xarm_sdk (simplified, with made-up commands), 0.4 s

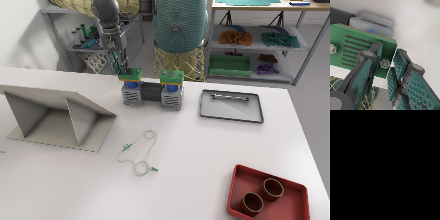R 742 -188 175, 1 0 -100, -7 -100 0, 20. Base. Camera 1403 111 603, -69 -13 -71, -13 99 -5
arm.set_servo_cartesian([742.0, -187.8, 175.2, -179.7, -0.3, -4.3])
arm.set_gripper_position(153)
base.move(0.0, 0.0, 0.0)

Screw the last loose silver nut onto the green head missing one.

arm.set_servo_cartesian([742.1, -188.3, 174.9, -179.7, -0.3, -4.2])
arm.set_gripper_position(2)
